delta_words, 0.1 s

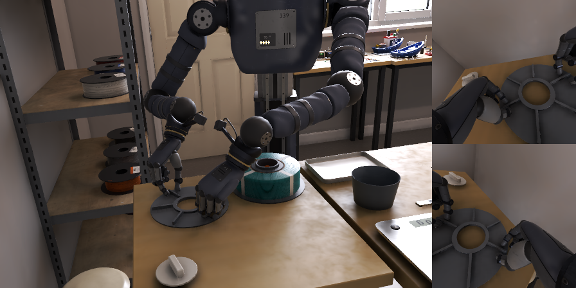R -152 484 914, 15 97 -19, -77 0 -64, 10, tips 15 29 124, 15 63 126, 7 44 74, -10 40 66, -21 39 60. L -49 483 789, -16 97 18, 77 0 64, 3, tips 15 -33 125, 16 -59 126, 6 -44 75, -10 -40 66, -21 -39 60. Base. Camera 502, -2 37 93, 100 6 0

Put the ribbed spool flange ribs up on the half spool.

R down 3 close 6t499504500i500495500m500500500r500500500l500500500 L down 2 away 1 close 3t500495500i501507500m500500500l501500500 B500500500
